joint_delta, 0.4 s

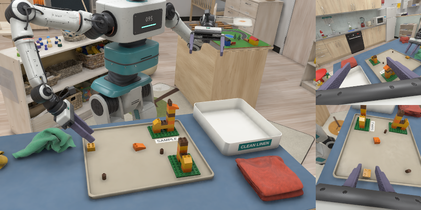R joints 31 113 -90 107 -11 36 -126, 245 -454 77, 36 50 -79, 81 -58 0, 48. L joints 15 47 -2 140 -100 61 -9, 417 96 349, 49 -80 -34, -85 -52 -1, 128. Torso joints 383. Base. Camera 1082 -1072 783, -55 69 -48, 77 64 4

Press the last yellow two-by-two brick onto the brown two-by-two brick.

R511463470476513483474500 L499500501500500500500500
